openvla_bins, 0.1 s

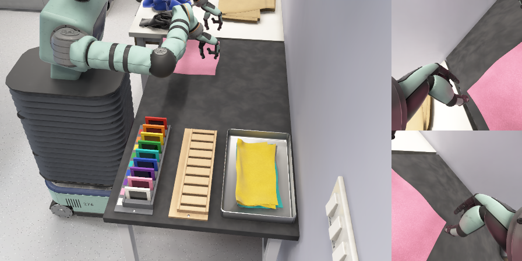R 53 -287 1583, 0 72 70, 100 6 -6, 20, tips 12 16 105, 13 62 106, 5 36 63. L 74 -435 1734, 1 72 70, -100 -6 7, 21, tips 12 -16 105, 12 -62 106, 5 -37 62. Base. Camera 973, 0 -72 -70

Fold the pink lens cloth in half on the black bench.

127 133 132 128 129 129 65 128 128 128 128 128 128 128 128 128 128 133 133 128 128 129 66 128 128 128 128 128 128 128 128 128 128 128 128
